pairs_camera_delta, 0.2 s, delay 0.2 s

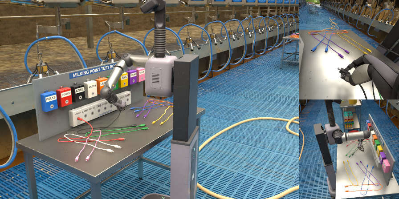R -191 64 1963, -12 61 79, 99 10 7, 3, tips 14 28 104, 14 49 105, 5 38 53, -8 36 47. Base. Camera 1530, 0 -95 -30

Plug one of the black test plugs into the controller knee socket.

position x=-42 y=-1 z=+21 rotation rx=-0.3 ry=-35.7 rz=-6.5 grip=-3 thumb thumb_x=+3 thumb_y=+24 thumb_z=-10 index index_x=+4 index_y=-23 index_z=-11 middle middle_x=+0 middle_y=+0 middle_z=+0 ring ring_x=+0 ring_y=+0 ring_z=+0
